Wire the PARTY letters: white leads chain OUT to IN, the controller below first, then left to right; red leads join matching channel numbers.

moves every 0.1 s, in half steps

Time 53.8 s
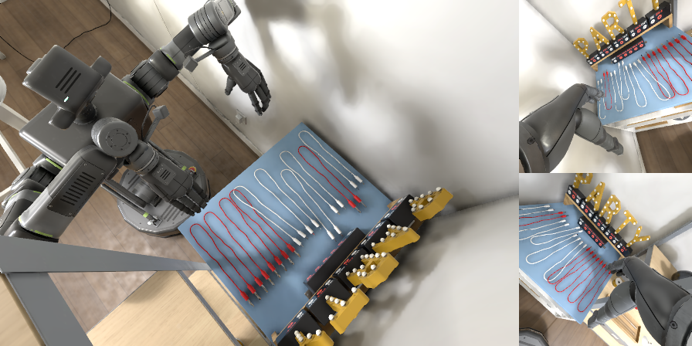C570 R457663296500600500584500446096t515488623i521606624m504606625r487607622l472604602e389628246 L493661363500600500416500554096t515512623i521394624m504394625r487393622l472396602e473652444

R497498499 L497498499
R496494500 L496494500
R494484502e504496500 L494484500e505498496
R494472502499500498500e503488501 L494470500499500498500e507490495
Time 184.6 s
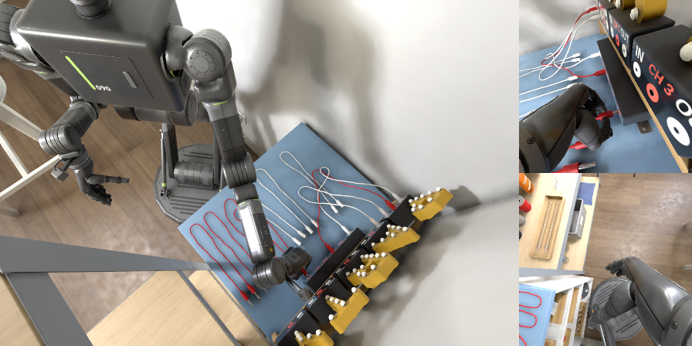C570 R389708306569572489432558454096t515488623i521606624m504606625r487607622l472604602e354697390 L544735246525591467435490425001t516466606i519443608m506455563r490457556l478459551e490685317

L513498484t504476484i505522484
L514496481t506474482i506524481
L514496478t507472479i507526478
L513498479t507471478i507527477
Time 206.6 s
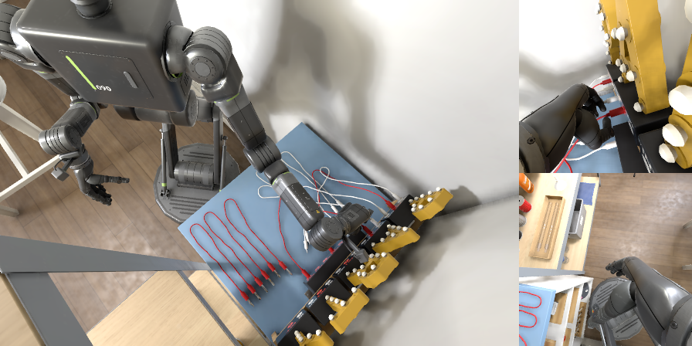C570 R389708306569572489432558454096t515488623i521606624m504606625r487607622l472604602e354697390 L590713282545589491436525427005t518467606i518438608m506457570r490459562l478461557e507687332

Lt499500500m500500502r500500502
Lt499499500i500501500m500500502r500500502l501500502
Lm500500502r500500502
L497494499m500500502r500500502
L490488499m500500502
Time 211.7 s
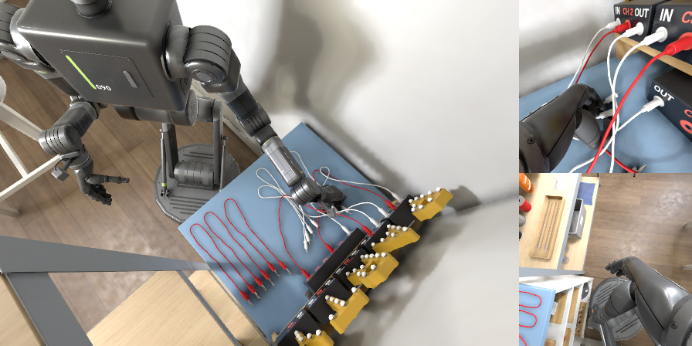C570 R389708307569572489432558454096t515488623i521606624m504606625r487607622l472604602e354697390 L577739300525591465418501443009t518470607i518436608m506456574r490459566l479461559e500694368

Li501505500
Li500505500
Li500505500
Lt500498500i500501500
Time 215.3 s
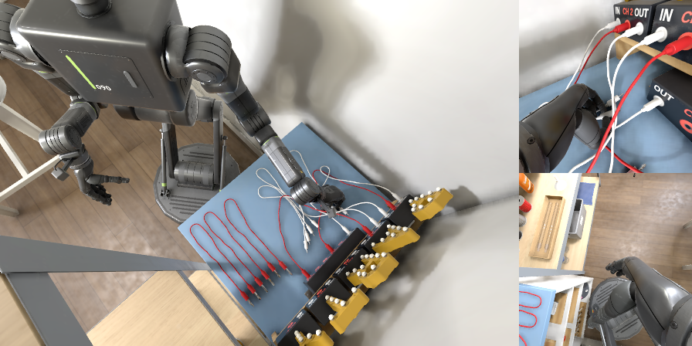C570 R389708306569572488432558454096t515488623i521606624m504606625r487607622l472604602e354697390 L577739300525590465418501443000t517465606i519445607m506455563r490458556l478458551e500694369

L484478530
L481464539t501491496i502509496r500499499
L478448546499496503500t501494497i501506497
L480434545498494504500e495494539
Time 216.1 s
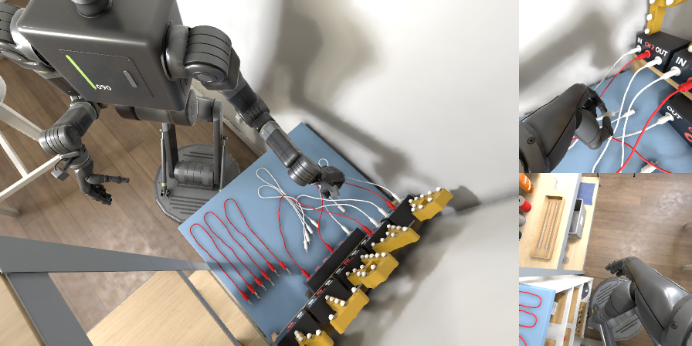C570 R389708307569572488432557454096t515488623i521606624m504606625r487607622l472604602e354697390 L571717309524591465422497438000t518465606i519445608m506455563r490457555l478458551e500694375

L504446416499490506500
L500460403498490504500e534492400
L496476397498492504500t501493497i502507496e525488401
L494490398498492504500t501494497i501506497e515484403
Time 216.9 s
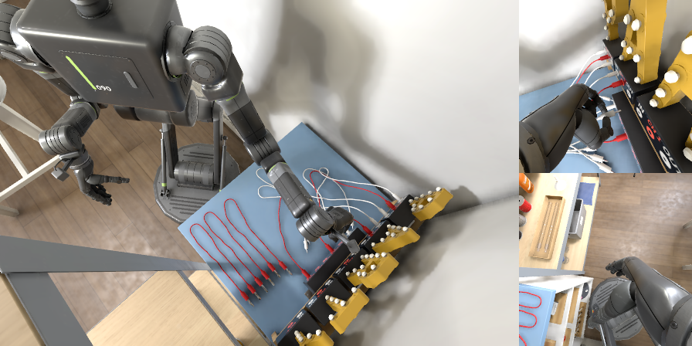C570 R389708306569572489432558454096t515488623i521606624m504606625r487607622l472604602e354697390 L572711272523591465430491429001t518465607i519444609m506455563r490457555l478458551e507689337

L507512467t501490495i501510494
L506508479t501492496i501508495
Lt501494497i501506497
L499500496
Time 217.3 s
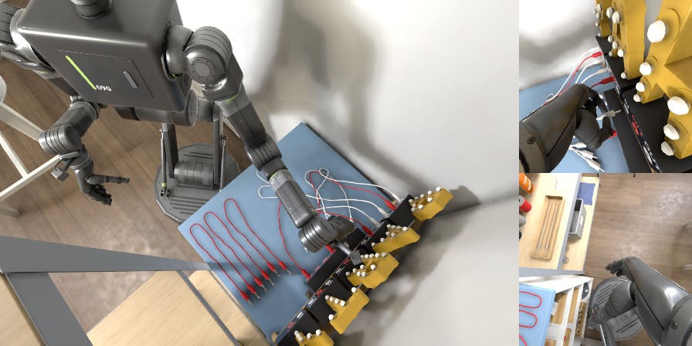C570 R389708306569572489432558454096t515488623i521606624m504606625r487607622l472604602e354697390 L573713267523591465430490429001t517465607i519445608m506455563r490457555l478458551e508687333

L499498498
Lt501493497
hold
hold
L501498497501498502500
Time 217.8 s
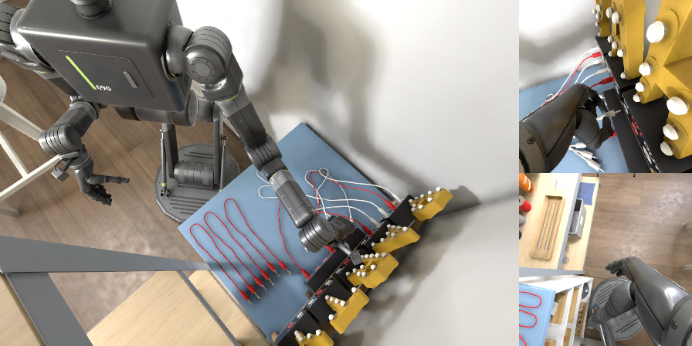C570 R389708306569572489432558454096t515488623i521606624m504606625r487607622l472604602e354697390 L573713267523591465430490429001t517466607i519445609m506455563r490457555l478458551e508687333

L504500492505498504500
L506500491506498506500
L505498489
L506496491501498502500
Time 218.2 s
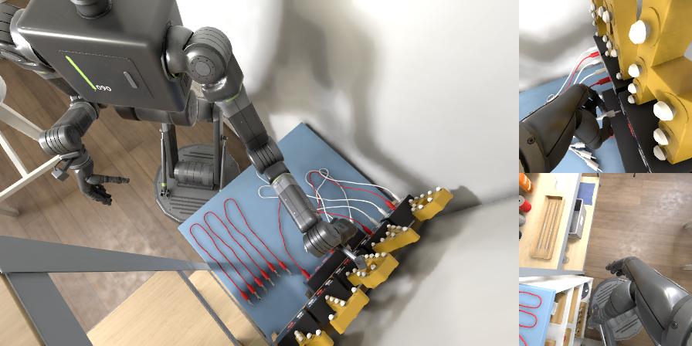C570 R389708306569572489432558454096t515488623i521606624m504606625r487607622l472604602e354697390 L574713266521593468431490428001t517465607i519445609m506455563r490457555l478458551e509685330

L506496491
hold
hold
L499496498
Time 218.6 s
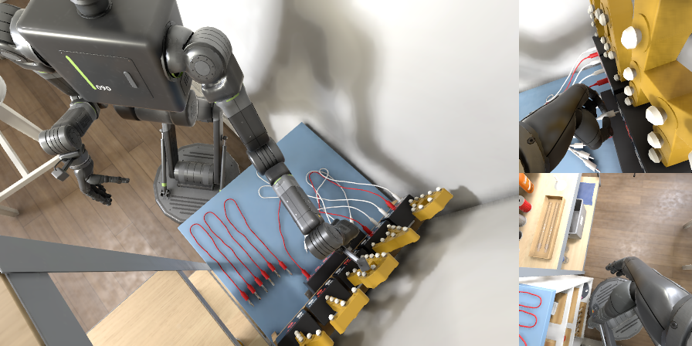C570 R389708306569572489432558454096t515488623i521606624m504606625r487607622l472604602e354697390 L575713265521593468432490427001t517465607i519445609m506455563r490457555l478458551e510684329

L501494497t502489495i502510494m500500501r500500501l501500501
L501494494t502484491i503514490
L504496492i502515490
L506496487t503481488i502518487
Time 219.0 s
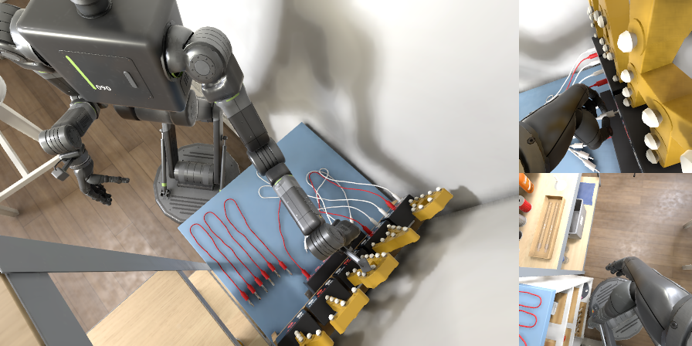C570 R389708307569572489432558454096t515488623i521606624m504606625r487607622l472604602e354697390 L576713265520593468432490427000t516465606i519445608m506455563r490457556l478458552e510683328

L509494484t504478486i504520485l500500499
L508496483t505476483i505522482m500500499
L506496484t506474481i506524480
L507498486t507472479i507526477
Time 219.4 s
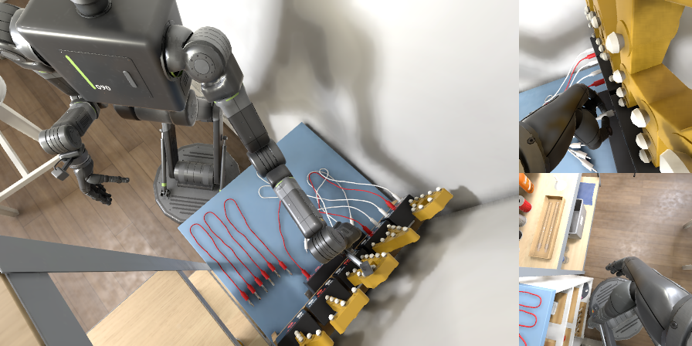C570 R389708307569572488432558454096t515488623i521606624m504606625r487607622l472604602e354697390 L576713263520593469432490427000t516464606i519444608m506455563r490457556l478458551e510682326

L510500486t506471477i507527475
L513496487
L511494488r500499499
hold
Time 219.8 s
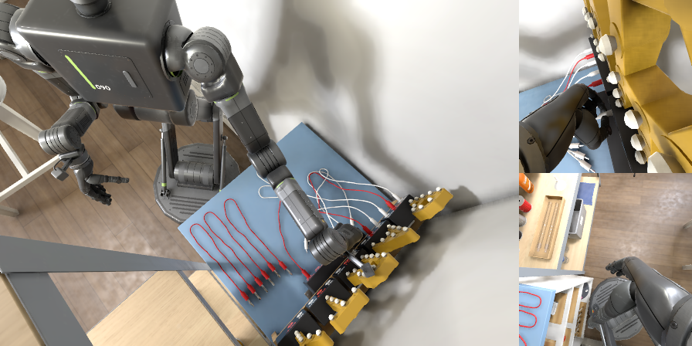C570 R389708307569572488432558454096t515488623i521606624m504606625r487607622l472604602e354697390 L577713262520593469432490427000t516463606i518443608m506455562r490457556l478458551e511681325

hold
hold
L502496499
L496496505
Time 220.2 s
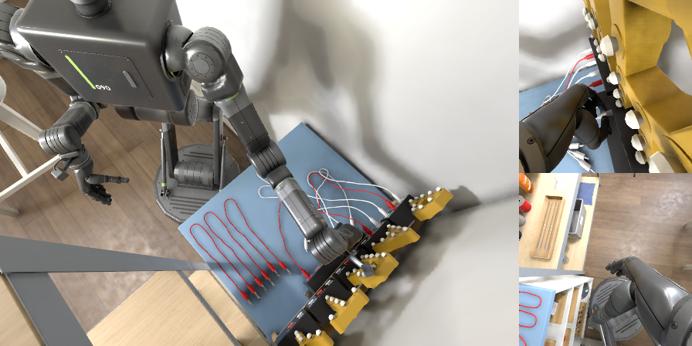C570 R389708307569572488432558454096t515488623i521606624m504606625r487607622l472604602e354697390 L577713262520593468432490427000t516463606i518443608m506455562r490457556l478458551e511682325

L494498506
Lt506473479i507527476
Lt506473479
Lt506472477i507528475
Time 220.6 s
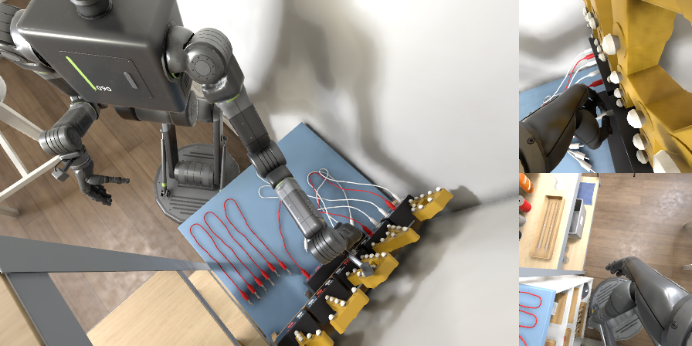C570 R389708306569572489432558454096t515488623i521606624m504606625r487607622l472604602e354697390 L577713262520593468432490428000t517463606i519444608m506455562r490457556l478458551e510682326

hold
L498496501
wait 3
Lt503481488i504519487
Lt501497498i501504498
Lt500501500i500499500
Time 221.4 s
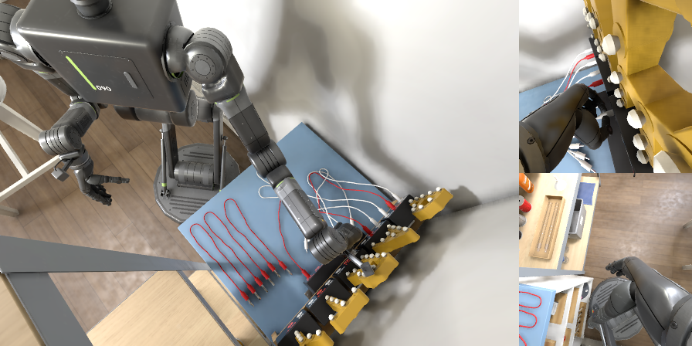C570 R389708306569572489432558454096t515488623i521606624m504606625r487607622l472604602e354697390 L577713263520593468432490428000t517464606i519444608m506455562r490457556l478458551e510682326

Lt500501500i500498500
Lt500502500i500498500
Lt500502499i500498499
Lt500503499i499497499
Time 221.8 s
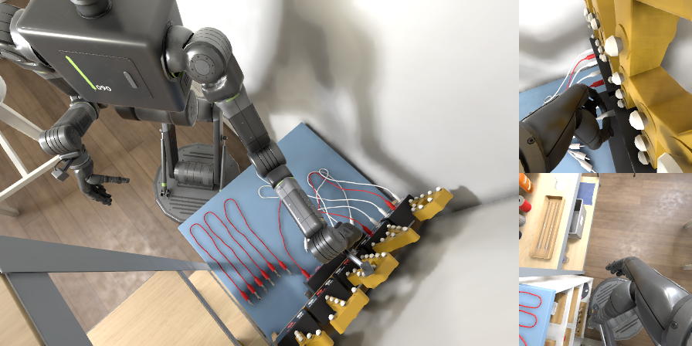C570 R389708306569572489432558454096t515488623i521606624m504606625r487607622l472604602e354697390 L577713263521593468432490427004t517467606i519441608m506455562r490457556l478458551e510682326

Li499497500
Lt500501500m500501503r500501502l500501501
Lm500501507r500502505l501503503
L496496501t500499501m500502507r500501504l500501504
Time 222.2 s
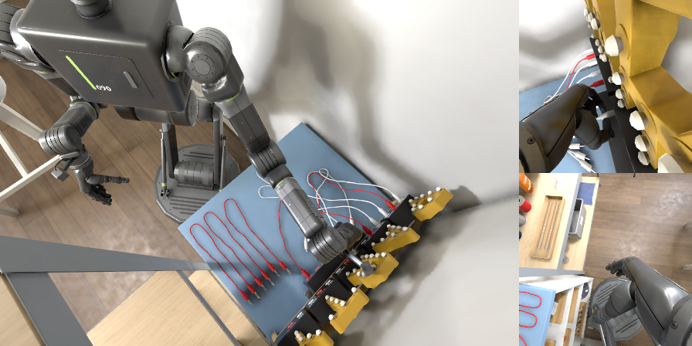C570 R389708306569572489432558454096t515488623i521606624m504606625r487607622l472604602e354697390 L577713263521593468432490427006t517468606i518438608m506456567r490458559l478460553e510682326

L493488504m500501507r500502506l500501503
L492478513499502498500i500501499m500500505r500501505l501501506
L489472527501506497500
L486474548503512493500r500500502
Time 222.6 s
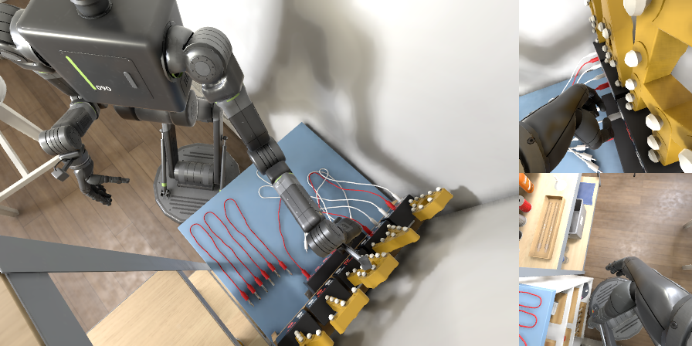C570 R389708306569572489432558454096t515488623i521606624m504606625r487607622l472604602e354697390 L575709267521592468430491429005t517468607i518439608m506457573r490459565l479461559e510684329

L486484572503522486500m500499501r500500502
L489496587503530483500
L498504590503534486500m500500501e501526631
L507508587503536491500e504512632
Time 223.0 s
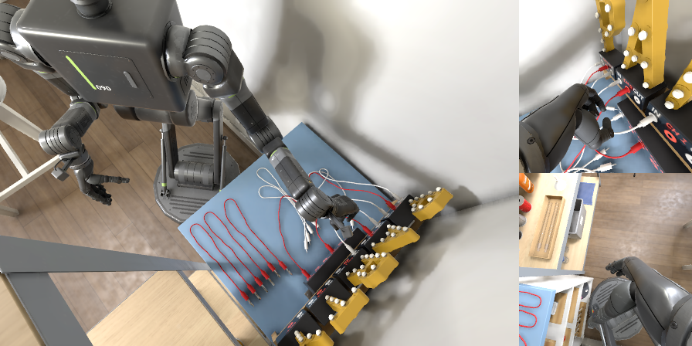C570 R389708307569572489432558454096t515488623i521606624m504606625r487607622l472604602e354697390 L574708284523591465416500446005t517468607i518439608m506456574r490459566l479461559e509691351

L516510581503536493500e504500625
L520512576501538494500e501490620
L518514574502538496500e500482618
L518518570502536496500e497474610
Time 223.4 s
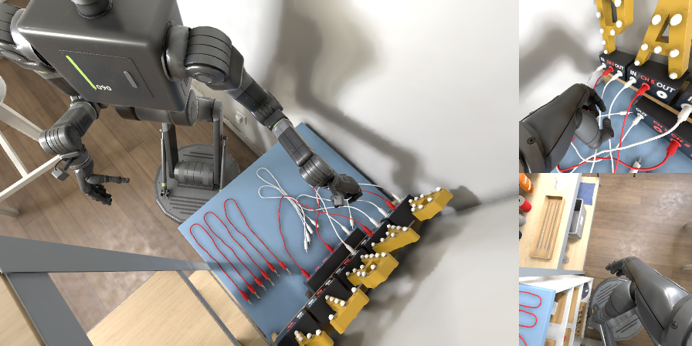C570 R389708307569572489432558454096t515488623i521606624m504606625r487607622l472604602e354697390 L578711300516591461405504470005t517468607i518439608m506457574r490459566l479461559e510689376

L518532560501534494500
L518550545501532494500
L516566530501526494500
L514568517501520494500
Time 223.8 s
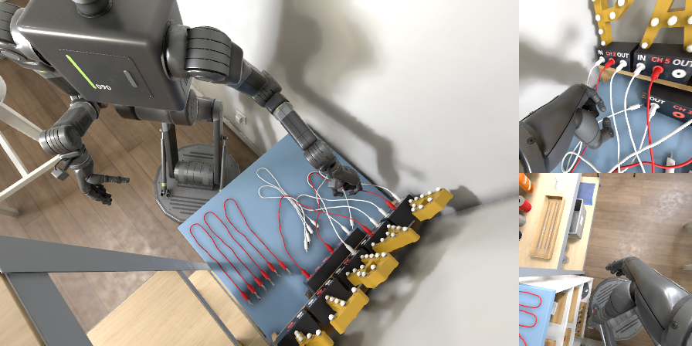C570 R389708307569572488432558454096t515488623i521606624m504606625r487607622l472604602e354697390 L582722309511590459401507491005t517468607i518439608m506457574r490459566l479461559e509684392

L508566504499512496500
L508556494499506498500e501502494
L512544482
L521532474501502504500
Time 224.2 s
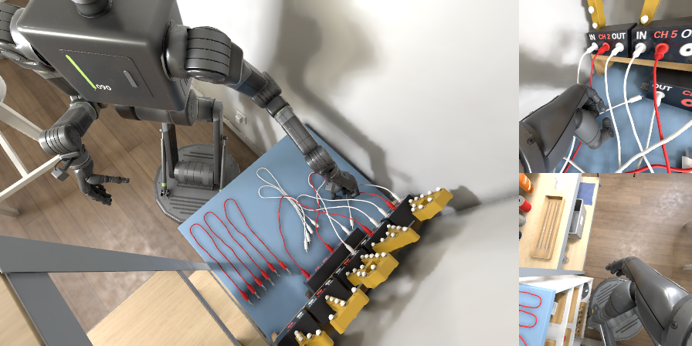C570 R389708306569572488432558454096t515488623i521606624m504606625r487607622l472604602e354697390 L585734308509590458400508495005t517468607i518439608m506457574r490459566l479461559e509685391

L524522464
L527514461500500507500
L524510457500500507500
L519504461500500507500
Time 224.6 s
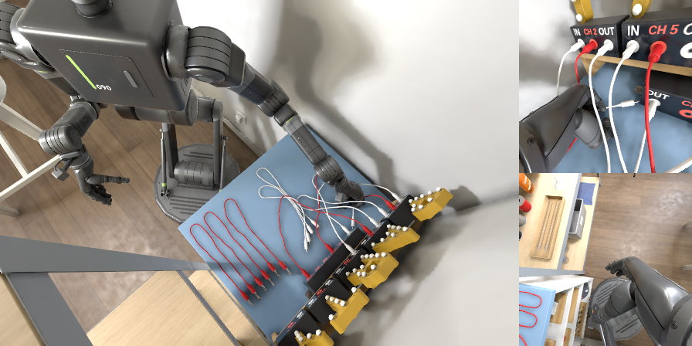C570 R389708306569572489432558454096t515488623i521606624m504606625r487607622l472604602e354697390 L590737300504591458400503496005t517468607i518439608m506457574r490459566l479461559e515684383

L513502469500500507500
L508500480
hold
hold
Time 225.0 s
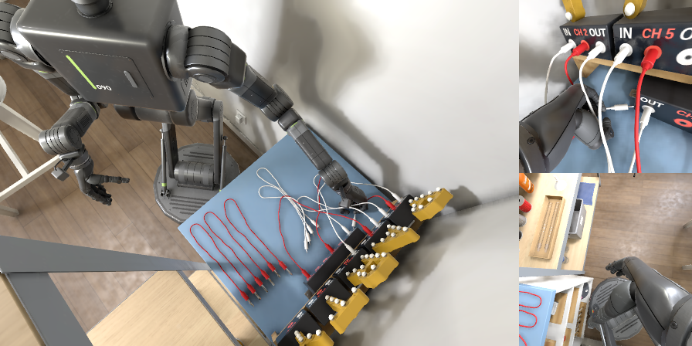C570 R389708306569572488432558454096t515488623i521606624m504606625r487607622l472604602e354697390 L592738296502591458400500496005t517468607i518439608m506457574r490459566l479461559e518684378

hold
L502496492500508500500t500503500i499497500
L507494486500518500500
L513492479500524500500
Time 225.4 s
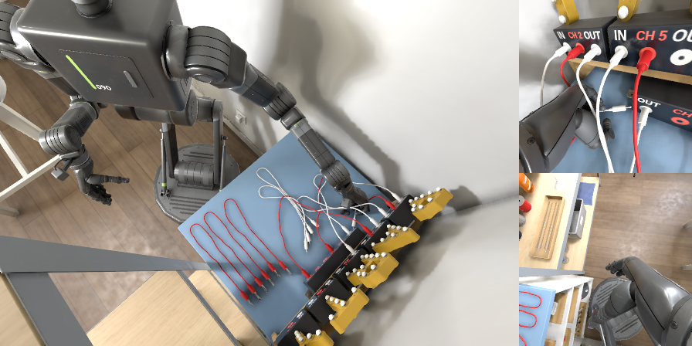C570 R389708307569572489432558454096t515488623i521606624m504606625r487607622l472604602e354697390 L592737295499591458400500501008t517470607i518437608m506457574r490459566l479461559e520682378

L516492477500528500500i500499500
L510496476500526500500
L502502477500520500500
L495506482500512500500
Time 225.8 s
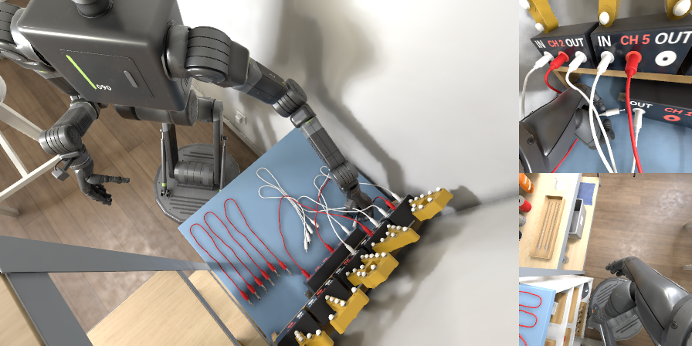C570 R389708306569572488432558454096t515488623i521606624m504606625r487607622l472604602e354697390 L594737290491591458402500520009t517470607i518436608m506457574r490459566l479461559e528676377

L494508484500506500500
L495508489
L496508491r500501500
hold
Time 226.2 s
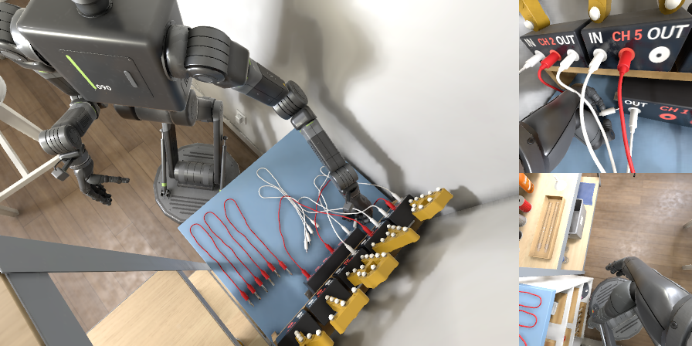C570 R389708307569572488432558454096t515488623i521606624m504606625r487607622l472604602e354697390 L594739288491591458402500521009t517470607i518435608m506457574r490460566l479461559e528676375

hold
L496500498
hold
hold
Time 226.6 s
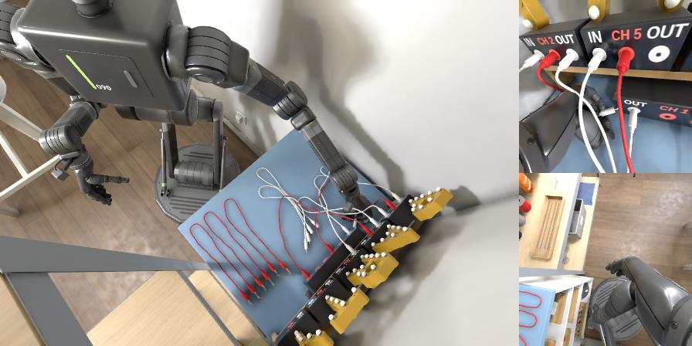C570 R389708307569572489432558454096t515488623i521606624m504606625r487607622l472604602e354697390 L594739288491591459402500521009t517470606i518435608m506457574r490460566l479461559e528677375

hold
L498500497502504499500
L498500494502508499500t501500500r500499500
hold
